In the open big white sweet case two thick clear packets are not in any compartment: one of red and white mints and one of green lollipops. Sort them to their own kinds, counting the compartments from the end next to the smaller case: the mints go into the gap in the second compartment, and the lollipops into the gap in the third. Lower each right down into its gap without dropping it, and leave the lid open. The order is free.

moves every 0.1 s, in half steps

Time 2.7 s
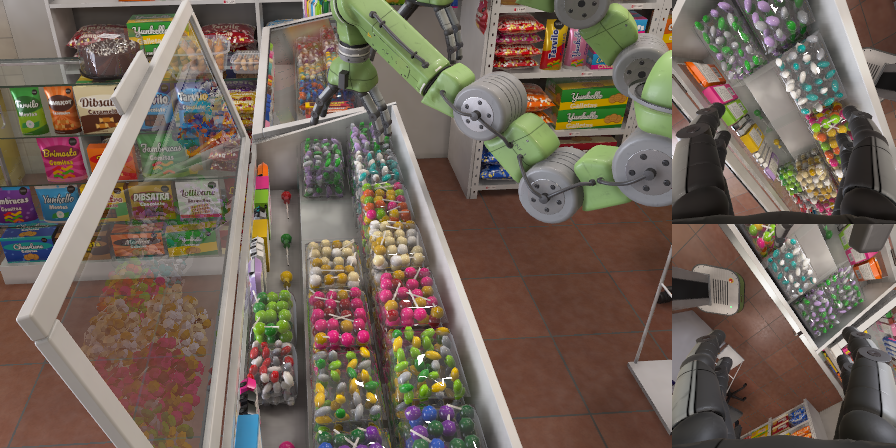C533 R543609583493600498413495550126t518426647i518574647m482574647r482426647e615578560 L506639555496599512589509455126t518574647i518426647m482426647r482574647e565608504

R506500498 L504498499
R506494498 L504492499
R506480498e497484503 L504478499e497482503
R508464498e497468503 L506464498e497468503
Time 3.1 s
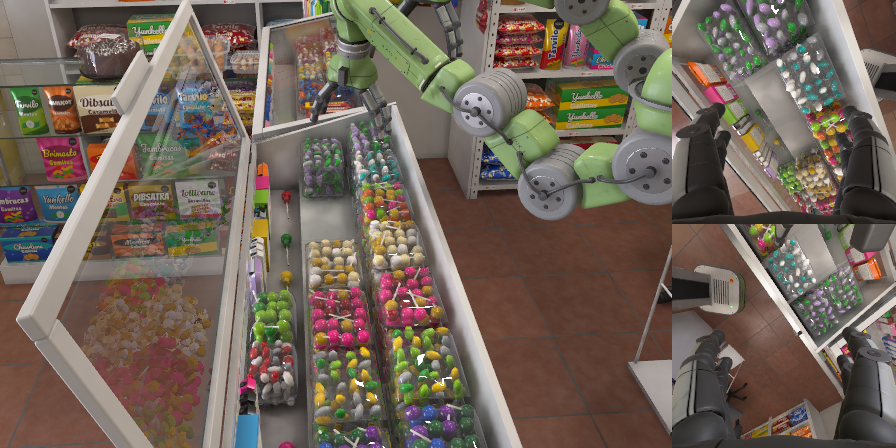C533 R543606583493600498413495550126t518426647i518574647m482574647r482426647e615577560 L506637556496599512589509455126t518574647i518426647m482426647r482574647e564606504

R508456498e497462503 L506456498e497460503
R508466498e495468505 L506464498e497464503
R506482500e495484503 L506480498e497480503
L504494499
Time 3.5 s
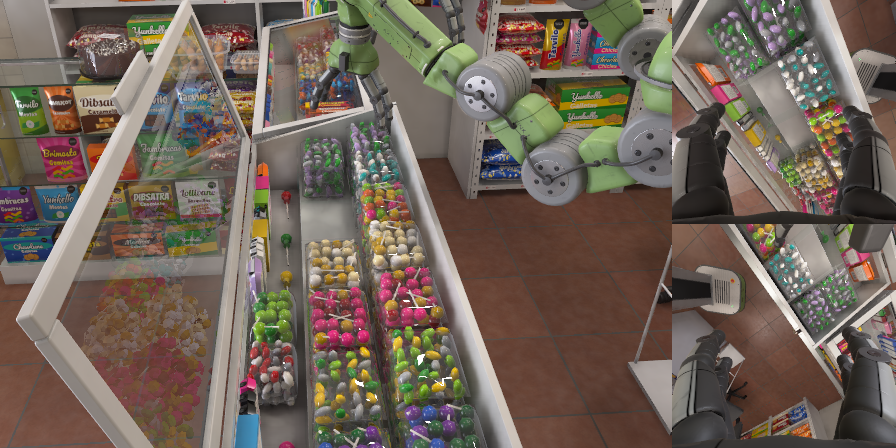C533 R543600583493600498413495550126t518426647i518574647m482574647r482426647e615570560 L506631555496599512589509455126t518574647i518426647m482426647r482574647e565599504

hold
hold
R506498498
Lt500498500i500502500m500502500r500498500
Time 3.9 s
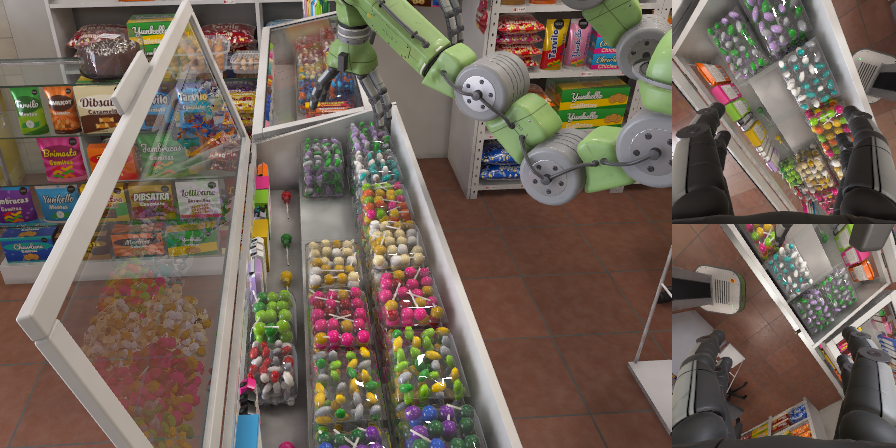C533 R543600583493600498413495550126t518426647i518574647m482574647r482426647e615570560 L506631556497599512589509455126t518574647i518426647m482426647r482574647e565599504

R512498507500502500500 L505500488499510502500t500493500i500507500m500507500r500493500
R516500522500506500500 L502502477499522504500t500488500i500512500m500512500r500488500
R526500551500510500500 L494506456496546509500t500495502i500508503m500508503r500492503
R537500575500516500500 L487510437495570512500t500503500i500500499m500500499r500500499
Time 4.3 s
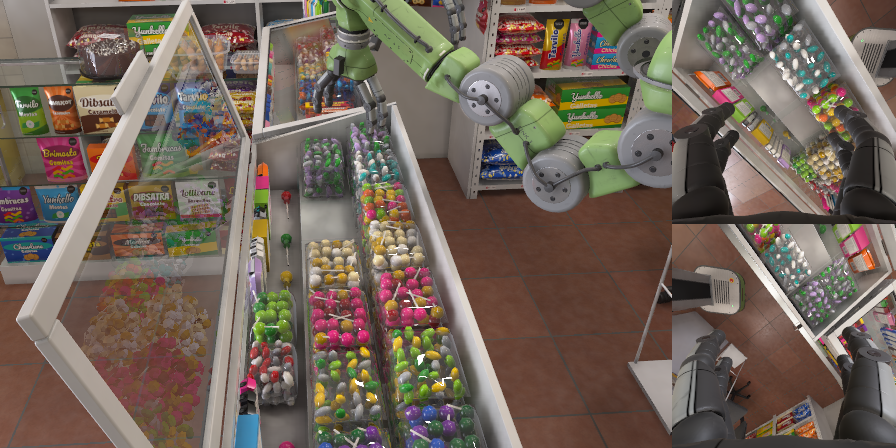C533 R546600590493600498416495554126t518426647i518574647m482574647r482426647e615570563 L504632549495599512575512435113t518565648i518436648m482436648r482564648e566600501

R545500589501518502500 L484516419492590515500t500501499i500502499m500502499r500498499
R549500588501518502500 L483518407488600516500i500501499m500501499r500499499
R544500569500516500500 L482518401486606516500t500495499i500502499m500502499r500498499
R533498545500512500500 L481518399486608516500t500493501i500509501m500509501r500491501
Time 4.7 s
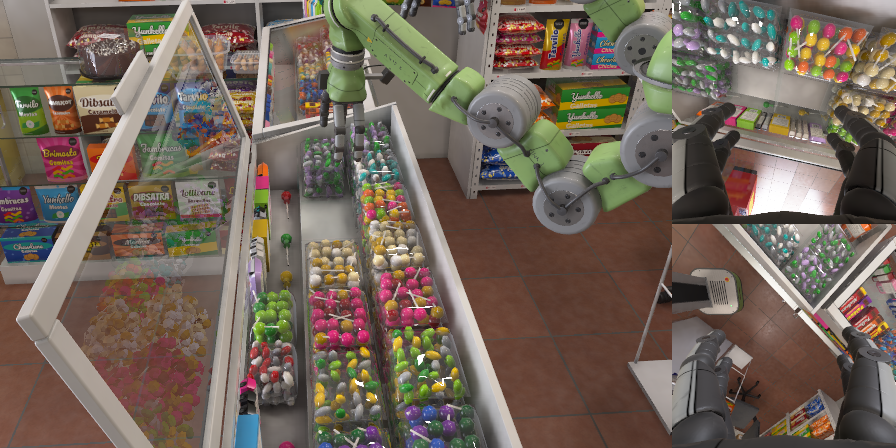C533 R554600607492600499423495564126t518426647i518574647m482574647r482426647e620570572 L500636530491599509513510401108t518563646i518438647m482438647r482562647e567605491

R518500520 L479518400485608514500t500484502i500524502m500524502r500476502
L479518398483608515500t500501500i500499500m500499500r500501500
L479518400481608513500t500505499i500491499m500491499r500509499
L480518402481608513500
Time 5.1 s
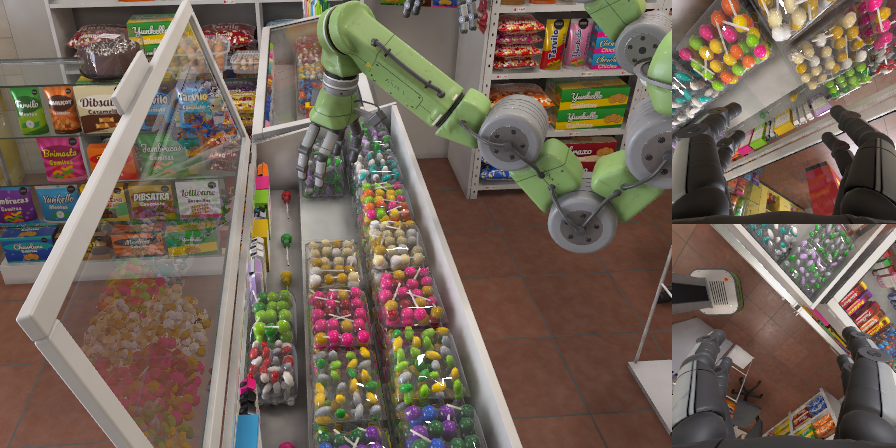C533 R554600609492600499424495565126t518426647i518574647m482574647r482426647e620570573 L496639512487599507448500415100t518560647i518444648m482444648r482556648e569610481

L480518402478608512500
L482518403478608512500
L482518403478608510500
L482518403476608511500
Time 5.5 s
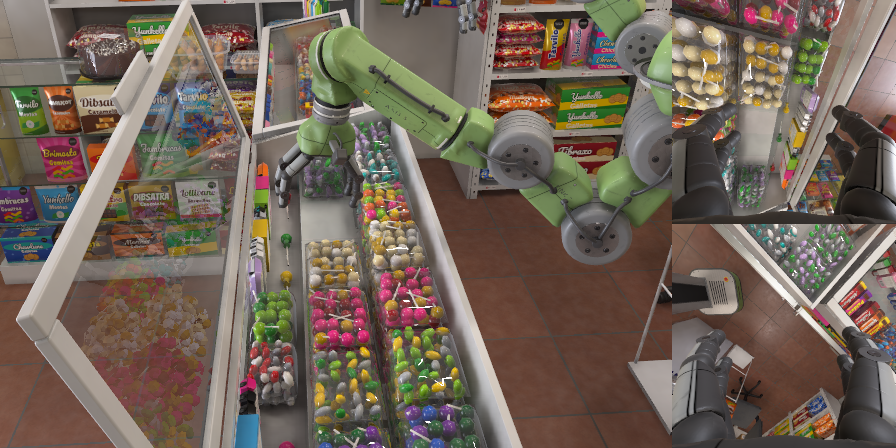C533 R554600609492600499424495565126t518426647i518574647m482574647r482426647e620570573 L490644489483598504402484486107t518562647i518439647m482439647r482561647e571613472

L480518402476606511500
L480518404475606509500
L480518404473606509500
L480516404472606510500
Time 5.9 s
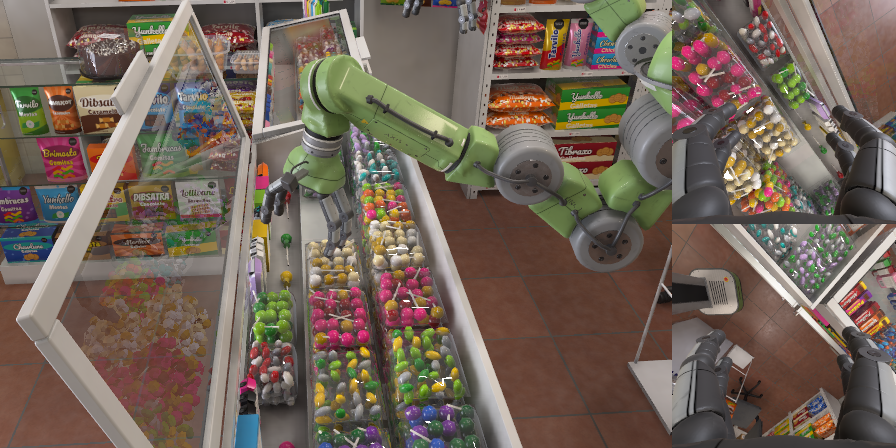C533 R554600608492600499424495565126t518426647i518574647m482574647r482426647e620570573 L485648469479598501421482559107t518562647i518439647m482439647r482561647e571615465

L482518401471606508500
L482518403471606506500
L483532413474590505500
L483548428479570506500
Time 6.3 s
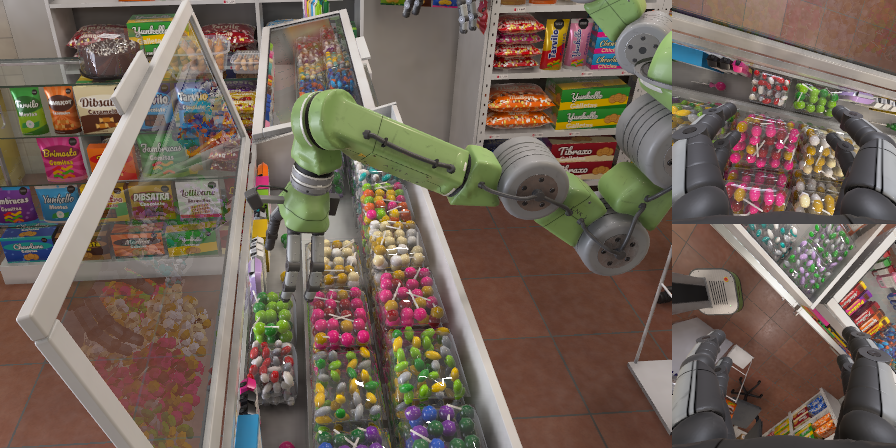C533 R554600608492600499424495565126t518426647i518574647m482574647r482426647e620570573 L481654450475597499478495597107t518562647i518439647m482439647r482561647e570617457

L486564450486544504500
L489572468492522502500
L490578480496508501500
L491578484
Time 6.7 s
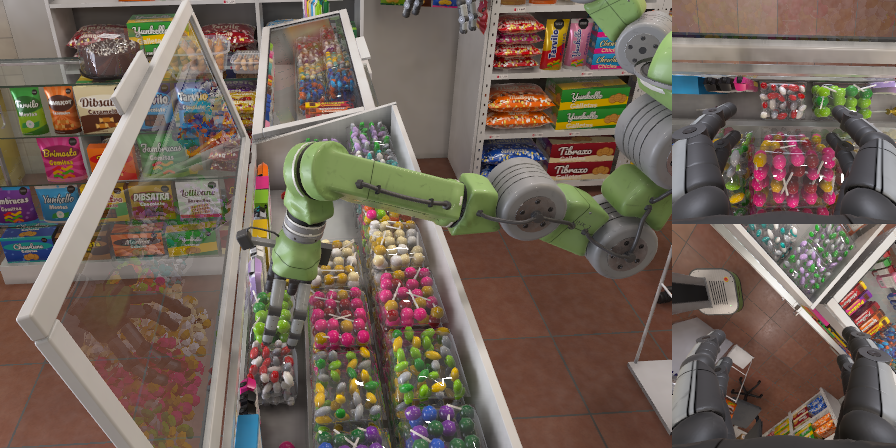C533 R554600608492600499424495565126t518426647i518574647m482574647r482426647e620570573 L477670443475597498494500600107t518562647i518439647m482439647r482561647e569623454

L494566487
L497548488
L500524494
L503508497
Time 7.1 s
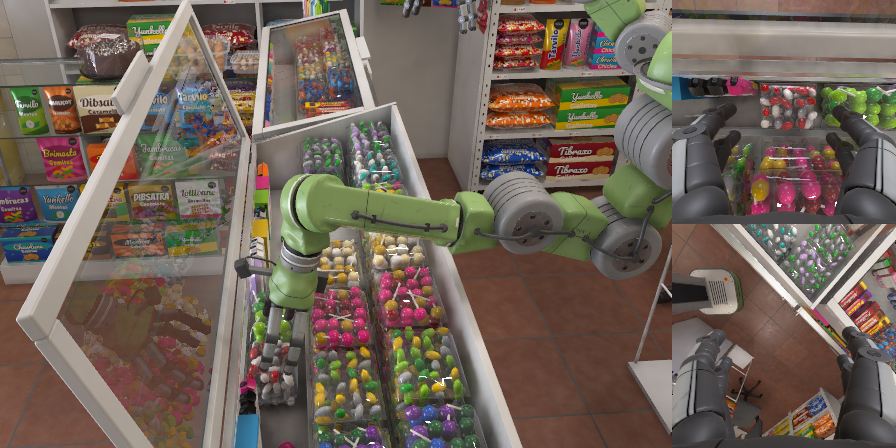C533 R554600608492600499424495565126t518426647i518574647m482574647r482426647e620570573 L476679441474597498493500600107t518562647i518439647m482439647r482561647e569629453

L504498501
hold
hold
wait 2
L506496500
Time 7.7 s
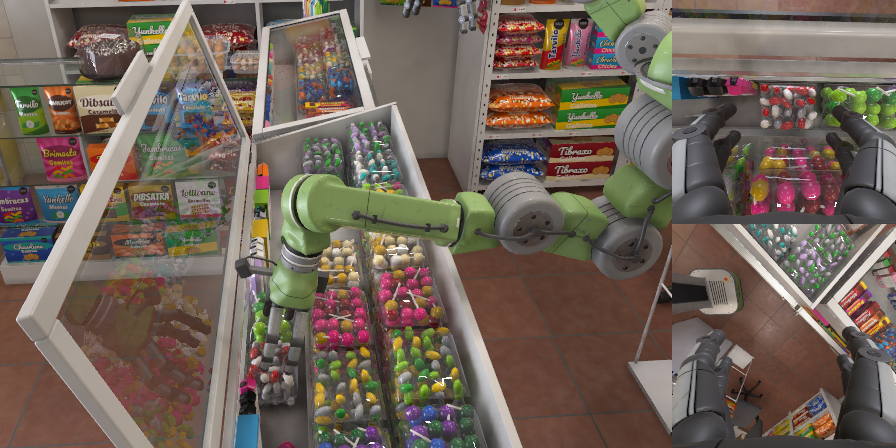C533 R554600609492600499424495565126t518426647i518574647m482574647r482426647e620570573 L476679441474597498493500600107t518562647i518439647m482439647r482561647e569629453

hold
hold
hold
L503506503499500498500
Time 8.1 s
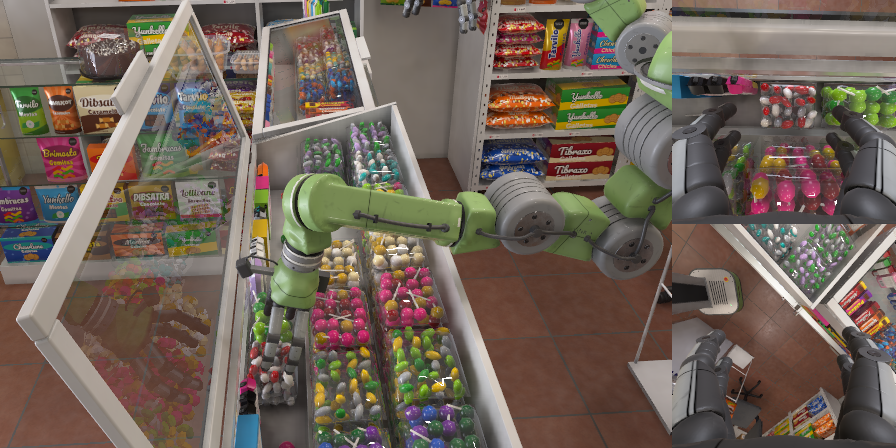C533 R554600608492600499424495565126t518426647i518574647m482574647r482426647e620570573 L477679441474597498493500600107t518562647i518439647m482439647r482561647e569629454

L501518504501500496500e486510502
Re494502502 L497528505500500494500e482522501
L497532505
L497528505499500496500
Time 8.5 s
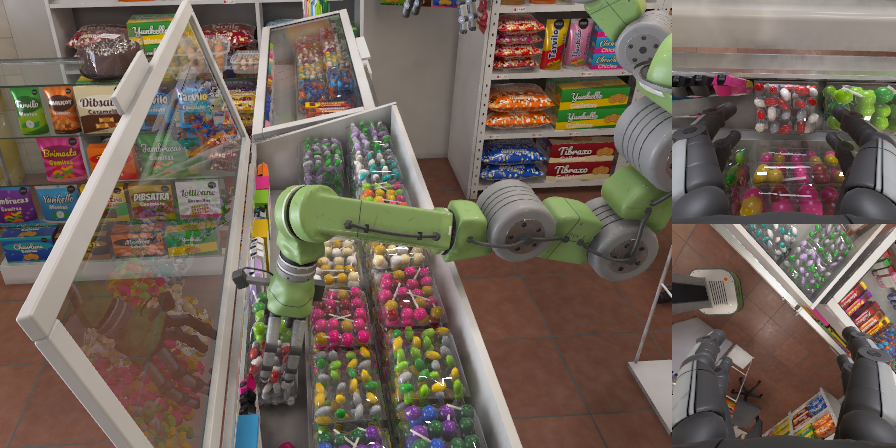C533 R554600608492600499424495565126t518426647i518574647m482574647r482426647e620570573 L476685443478597498493500600107t518562647i518439647m482439647r482561647e566632454

L501524502
L502522499
L502522499
L502520499
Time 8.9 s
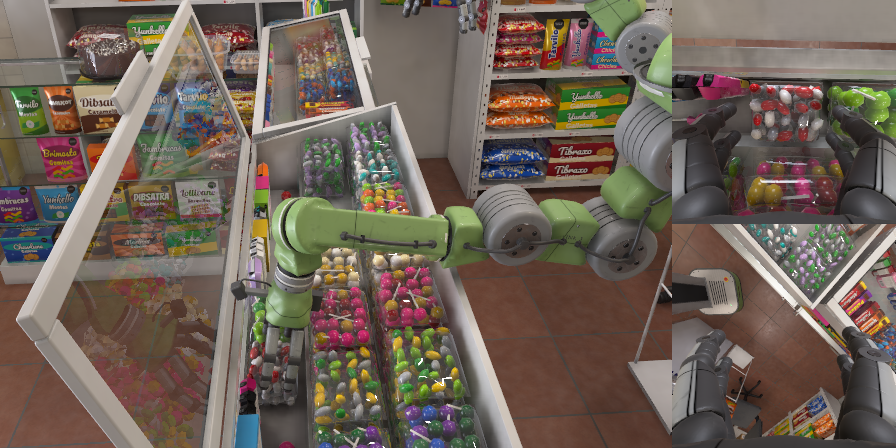C533 R554600608492600499424495565126t518426647i518574647m482574647r482426647e620570573 L475690443479598498493501600107t518562647i518439647m482439647r482561647e565634454

L501518502
hold
L502502501r500501499
hold
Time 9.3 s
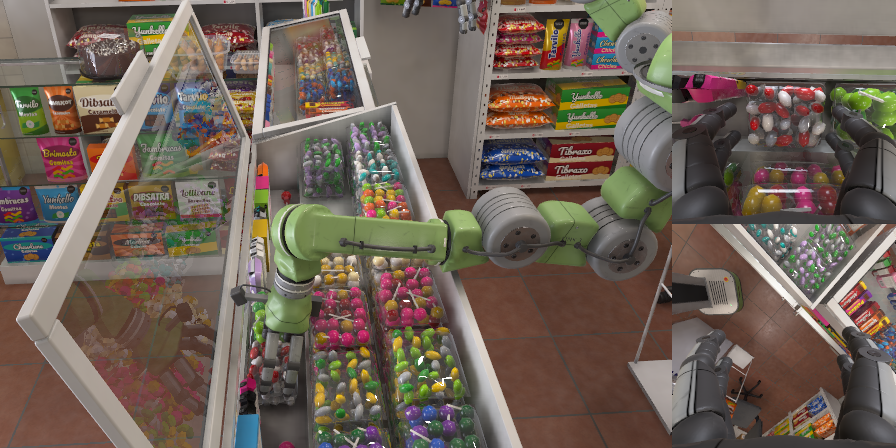C533 R554600608492600499424495565126t518426647i518574647m482574647r482426647e620570573 L475692443479598498493500600107t518562647i518439647m482439647r482561647e565636454

Lt500493500i500504500m500504500r500496500
Lt500488500i500510500m500510500r500490500
Lt500489500i500511500m500511500r500488500
Lt500503500i500499500m500499500r500499500
Lt500498501i500508501m500507501r500493501
